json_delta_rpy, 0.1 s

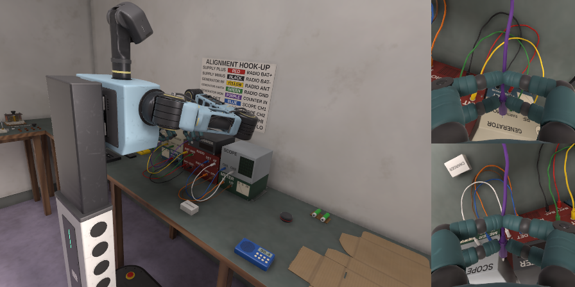R 370 -62 1036, 3 -3 -100, 35 93 -2, 0, tips 19 -6 108, 19 6 107, -19 10 108, -19 -11 108. L 371 148 981, 4 1 -100, -38 93 -1, 0, tips 19 5 108, 19 -6 107, -19 -11 107, -19 10 107. Base. Camera -397 -775 1403, 76 57 -32, 63 -77 10

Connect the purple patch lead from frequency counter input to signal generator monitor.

{"right": {"position": {"x": 7.0, "y": 15.6, "z": -8.2}, "rotation": {"roll": 0.0, "pitch": 0.0, "yaw": 3.7}}, "left": {"position": {"x": 7.8, "y": 8.4, "z": -11.5}, "rotation": {"roll": 0.1, "pitch": -0.1, "yaw": -4.0}}}
